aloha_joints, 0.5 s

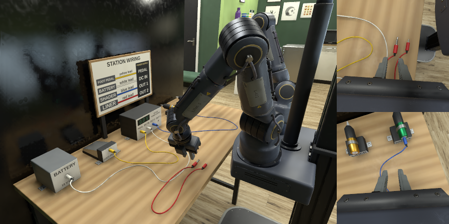R joints -28 28 -46 111 5 16 -6, 516 -303 964, 47 -9 -88, -20 -98 0, 24. L joints 71 18 39 127 -6 41 -114, 293 282 902, 4 -46 -89, -100 -8 0, 24. Torso joints 529. Base. Camera -54 914 1398, 53 -75 -39, -82 -57 -1
[1.234, 0.312, 0.682, 2.225, -0.104, 0.708, -1.993, 0.22, -0.493, 0.491, -0.801, 1.936, 0.084, 0.271, -0.105, 0.22, 0.529, 0.000, 0.000, 0.000]

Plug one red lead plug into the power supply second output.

[1.212, 0.329, 0.681, 2.235, -0.138, 0.712, -2.002, 0.22, -0.241, 0.391, -0.737, 1.878, 0.136, 0.331, -0.331, 0.22, 0.530, 0.000, 0.000, 0.000]
